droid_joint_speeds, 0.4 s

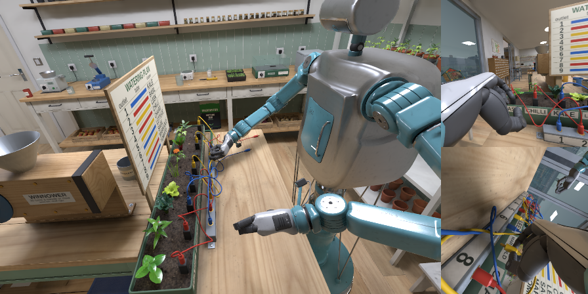R joints 27 39 -51 97 9 -8 -44, 552 -136 77, 95 0 -32, 1 100 2, 1, tips 17 35 106, 18 57 108, 7 45 62. L joints -28 70 -1 130 -28 -35 133, 443 334 170, 63 -43 -65, -76 -50 -41, 12, tips 17 -28 106, 17 -66 108, 6 -44 74. Torso joints 381. Base. Camera 481 696 652, 1 -84 -54, -100 3 -7

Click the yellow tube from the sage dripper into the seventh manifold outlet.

[-0.15, -0.09, 0.14, -0.12, -0.09, 0.24, -0.03, 1.00, -0.001, -0.010, 0.007, -0.002, 0.008, 0.005, 0.000, 0.000, 0.000, 0.00, 0.00, 0.00, 0.00, 0.00, 0.00, 0.00, 0.87, 0.000, 0.000, 0.000, 0.000, 0.000, 0.000, 0.000, 0.000, 0.000, 0.000, 0.000, 0.000, 0.000]
